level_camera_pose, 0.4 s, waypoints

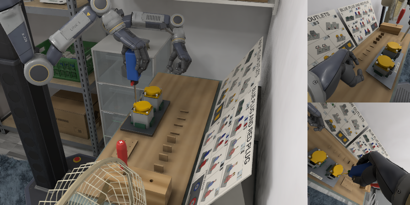R -73 464 928, -4 99 -16, 96 0 -27, 37, tips 17 20 124, 21 72 125, 4 72 125, -13 73 121, -28 68 109. L 78 600 1130, -39 87 -31, -62 0 79, 6, tips 18 -32 107, 18 -62 108, 6 -44 74, -10 -40 66, -22 -39 59. Base. Camera 743, -1 55 83, 100 1 0
R482616482496599484596500473037t500500500i500500500m500500500r500500500l500500500 L519650532461587469438500579006t500500500i500500500m500500500r500500500l500500500 B500500500

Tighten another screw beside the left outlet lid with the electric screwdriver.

R481617482495598483595500468022t499521495i500488497m500493498r500497499l499501500 L519650533461587469438500578007t500501500
